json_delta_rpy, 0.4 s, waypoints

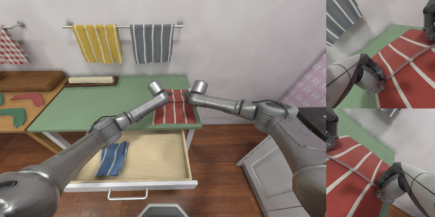R 798 -187 816, 1 0 -100, 100 0 1, 10, tips 17 41 133, 25 65 135, 6 69 135, -12 63 132. L 798 23 815, 1 0 -100, -100 0 -1, 10, tips 17 -40 133, 24 -64 135, 7 -68 134, -11 -62 132. Base. Head 0 46. Camera 135 -1 1428, 70 0 -72, 0 -100 0

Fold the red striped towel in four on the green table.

{"right": {"position": {"x": -0.1, "y": -0.5, "z": -0.2}, "rotation": {"roll": 0.0, "pitch": 0.3, "yaw": 0.0}, "grip": 0.00, "thumb": {"thumb_x": 0.9, "thumb_y": 14.8, "thumb_z": -5.0}, "index": {"index_x": -1.1, "index_y": -9.5, "index_z": -2.7}, "middle": {"middle_x": 0.0, "middle_y": -4.5, "middle_z": -0.9}, "ring": {"ring_x": 0.0, "ring_y": -0.6, "ring_z": 0.0}}, "left": {"position": {"x": 0.4, "y": 0.2, "z": -0.1}, "rotation": {"roll": 0.2, "pitch": 0.4, "yaw": 0.1}, "grip": 0.00, "thumb": {"thumb_x": 1.4, "thumb_y": -15.9, "thumb_z": -5.5}, "index": {"index_x": -1.0, "index_y": 8.0, "index_z": -2.2}, "middle": {"middle_x": 0.0, "middle_y": 4.1, "middle_z": -1.0}, "ring": {"ring_x": 0.0, "ring_y": -0.5, "ring_z": 0.0}}, "base": {"forward": 0.0, "left": -0.1, "turn_left": 0.0}}
